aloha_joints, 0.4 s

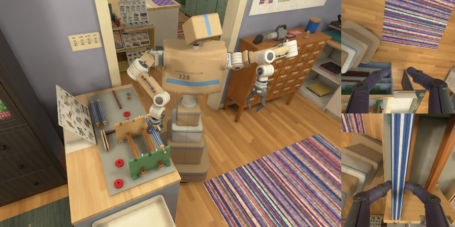R joints 111 14 -131 83 -68 33 -142, 395 -247 165, -22 -11 -97, 44 -90 0, 20, tips 0 -18 145, 0 19 146. L joints 149 57 -122 132 -81 24 17, 320 353 319, 17 0 -99, 79 60 14, 34, tips 0 26 146, 0 -25 147. Torso joints 514. Base. Camera 1233 -165 1116, -73 1 -69, -1 100 3
[2.601, 0.998, -2.136, 2.306, -1.409, 0.424, 0.291, 0.27, 0.000, 0.026, 0.146, 0.000, -0.025, 0.147, 1.938, 0.236, -2.290, 1.456, -1.191, 0.568, -2.479, 0.16, 0.000, -0.018, 0.145, 0.000, 0.019, 0.146, 0.514, 0.000, 0.000, 0.000]

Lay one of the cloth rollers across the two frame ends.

[2.600, 0.997, -2.137, 2.305, -1.408, 0.424, 0.290, 0.27, 0.000, 0.026, 0.146, 0.000, -0.025, 0.147, 1.935, 0.235, -2.291, 1.454, -1.188, 0.566, -2.481, 0.17, 0.000, -0.021, 0.145, 0.000, 0.021, 0.146, 0.514, 0.000, 0.000, 0.000]
